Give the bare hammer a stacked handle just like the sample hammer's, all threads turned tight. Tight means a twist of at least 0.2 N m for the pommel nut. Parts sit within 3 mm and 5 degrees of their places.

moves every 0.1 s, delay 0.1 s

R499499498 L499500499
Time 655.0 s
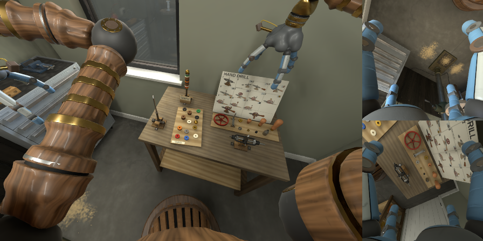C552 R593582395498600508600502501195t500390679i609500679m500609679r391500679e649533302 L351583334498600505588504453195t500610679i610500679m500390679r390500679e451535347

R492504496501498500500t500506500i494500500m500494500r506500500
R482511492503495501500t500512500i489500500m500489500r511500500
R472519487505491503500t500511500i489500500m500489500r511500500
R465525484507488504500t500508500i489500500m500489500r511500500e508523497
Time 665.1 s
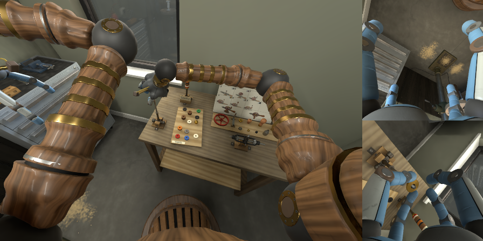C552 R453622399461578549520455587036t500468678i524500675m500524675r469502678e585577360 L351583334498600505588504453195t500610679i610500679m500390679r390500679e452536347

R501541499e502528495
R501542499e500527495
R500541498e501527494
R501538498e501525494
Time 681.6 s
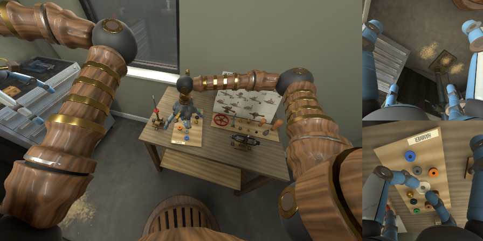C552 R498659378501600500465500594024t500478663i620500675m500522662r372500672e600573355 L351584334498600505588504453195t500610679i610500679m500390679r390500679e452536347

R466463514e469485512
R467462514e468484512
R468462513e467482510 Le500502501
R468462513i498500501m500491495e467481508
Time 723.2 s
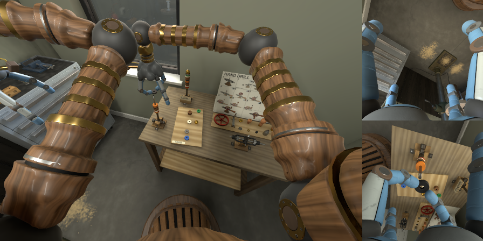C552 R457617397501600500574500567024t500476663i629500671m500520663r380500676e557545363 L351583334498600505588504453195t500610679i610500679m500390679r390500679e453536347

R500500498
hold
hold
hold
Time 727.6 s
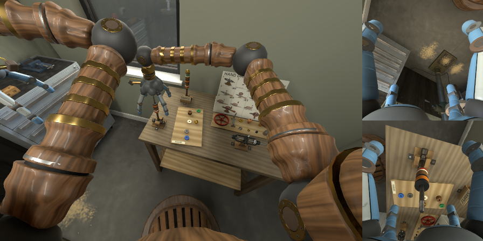C552 R458638397500600501573499568195t500393679i608500679m500608679r392500679e556555364 L351583334498600505588504453195t500610679i610500679m500390679r390500679e453535347

R546507505512493503500t500507500i488500500m500489500r511500500e552494494
R548515507514491503500t500505500i488500500m500489500r511500500
R545521509515490503500t500504500i488500500m500489500r511500500
R541526508515490503500t500505500i488500500m500489500r511500500e548509488
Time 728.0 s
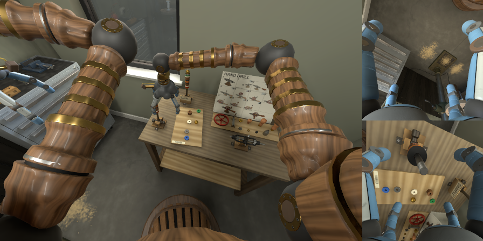C552 R475642400496598518566489574167t500406679i591500679m500593679r408500679e577553362 L351583334498600505588504453195t500610679i610500679m500390679r390500679e452536347

R538526509515491503500t500507500i488500500m500489500r511500500
R537526509516491503500t500508500i488500500m500489500r512500500
R538527509516490503500t500509500i488500500m500489500r512500500e545520482
R540528510515490503500t500509500i488500500m500488500r512500500e545523479
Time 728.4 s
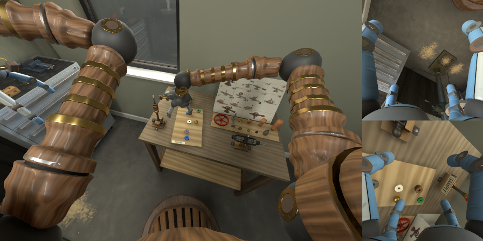C552 R492653406487591539555474579145t500414679i576500679m500579679r422500679e598558356 L351583334498600505588504453195t500610679i610500679m500390679r390500679e452536347

R541529512515491503500t500509500i489500500m500488500r512500500e545528476 Le500503501
R538527512514492503500t500509500i495500500m500490500r505500500e542530474
R534522510512493502500t500509500i496500500m500495500r505500500e533527476
R524516506508495501500t500511500i498500500m500497500e523520482
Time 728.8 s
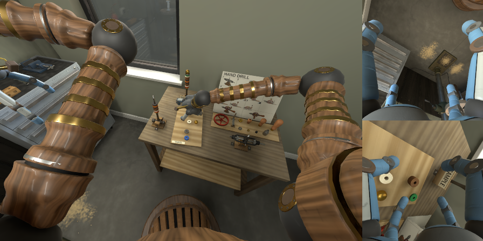C552 R508666411477580556546458579119t500426679i564500679m500565679r435500679e617569346 L351583334498600505588504453195t500610679i610500679m500390679r390500679e452536347

R510507503t500501499i497500499m500497499r503500499
Rt500503499i492500499m500491499r509500499
Rt500504500i500500501m500499500r501500500
Rt500505500i497500500m500497500r503500500
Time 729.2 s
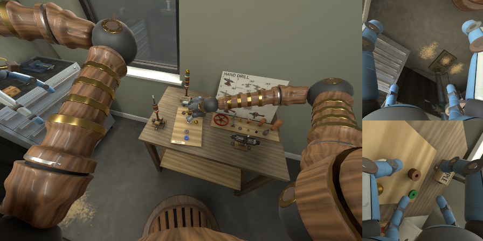C552 R514669414473575560542453578107t500433679i560500678m500560678r440500678e623574341 L351583334498600505588504453195t500610679i610500679m500390679r390500679e452536347

Rt500503500i504500500m500504500r497500500
Rm500503500r497500500
Ri503500500
R499499500
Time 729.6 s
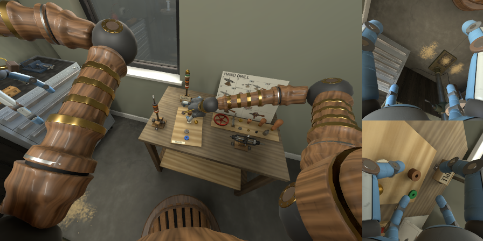C552 R514669414473575560543453578103t500438679i561500679m500560679r440500678e623574341 L351583334498600505588504453195t500610679i610500679m500390679r390500679e452536347

hold
hold
hold
R496505506t500505500i495500500m500495500r505500500
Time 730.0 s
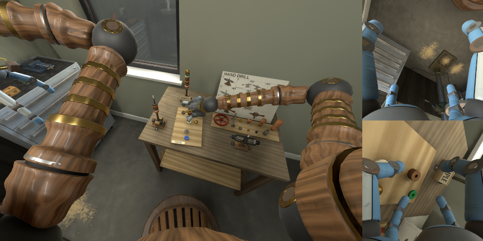C552 R514669414473575560543453578104t500438679i562500679m500561679r438500678e623574341 L351583334498600505588504453195t500610679i610500679m500390679r390500679e452536347

R493512514t500511500i489500500m500489500r511500500
R492514516t500512500i489500500m500488500r511500500e486511509
R494511513t500512500i489500500m500488500r511500500e487508508
R495509508t500512500i489500500m500488500r511500500e490507506
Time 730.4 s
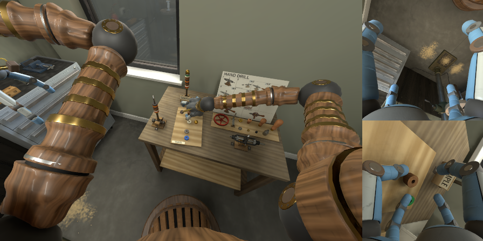C552 R511675420473576560542454578081t500449679i551500679m500551679r448500679e619577343 L351583334498600505588504453195t500610679i610500679m500390679r390500679e452536347

R498507504t500512500i489500500m500488500r511500500e494507503
R499505501t500512500i489500500m500488500r511500500e496505502
R499504499t500510500i488500500m500489500r511500500e498504501
Rt500505500i495500500m500495500r506500500e498504501
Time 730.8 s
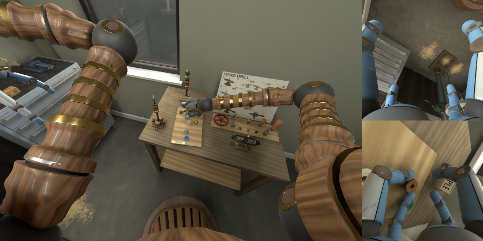C552 R510678422473576560543453578052t500465679i538500679m500536679r462500679e617580345 L351583334498600505588504453195t500610679i610500679m500390679r390500679e452536347

Rt500501500i495500500m500496500r499500500
Rt500502499i498500499m500497499r503499499
Rt500505498i494500497m500493497r508499497
Rt500506497i493500496m500492496r511499496
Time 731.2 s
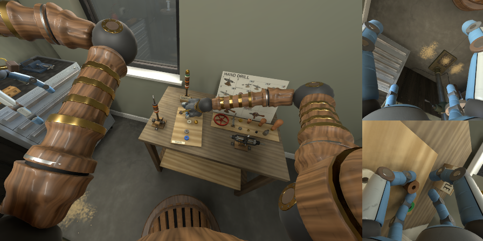C552 R510678422473575560543453578043t500468679i532500678m500531678r464501679e617580344 L351583334498600505588504453195t500610679i610500679m500390679r390500679e452536347

R500498499t500506498i494500498
R499492499m500497499r507496497
R496483498t500505498r506494498e498489503
R488471494e495481506
